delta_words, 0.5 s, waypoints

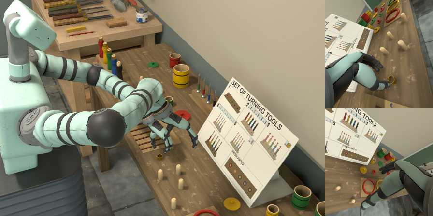R 54 881 1051, 0 100 0, 97 0 -26, 81, tips 13 -10 103, 18 89 104, 3 90 105. L -10 1086 1254, -1 100 0, -89 -1 46, 35, tips 12 -15 105, 20 -63 105, 5 -63 105. Base. Camera 1146, 0 58 81, 100 0 0

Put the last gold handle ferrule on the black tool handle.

R right 0t500500500 L left 2 down 45 away 3 tipright 1 close 1t500500500m500500499 B500500500
